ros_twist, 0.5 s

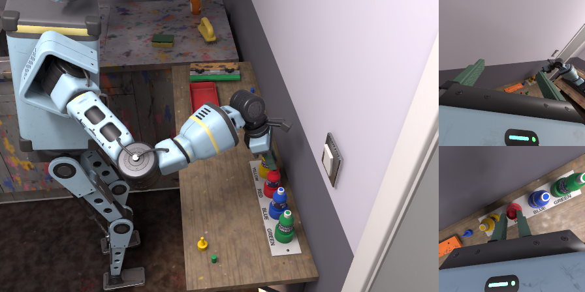R 535 -480 1035, 36 -14 -92, -36 -93 0, 21. L 473 211 1313, 68 -73 -11, -72 -68 13, 110. Base. Camera 178 -1293 1898, 18 72 -68, 97 -24 0

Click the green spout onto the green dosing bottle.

right_twist: {linear: {x: -0.106, y: 0.149, z: -0.003}, angular: {x: 0.00, y: 0.01, z: 0.22}}
right_gripper: {position: 0.030}
left_twist: {linear: {x: 0.000, y: 0.000, z: 0.000}, angular: {x: 0.00, y: 0.00, z: 0.00}}
left_gripper: {position: 0.110}
cmd_vel: {linear: {x: 0.000, y: 0.000}, angular: {z: 0.000}}
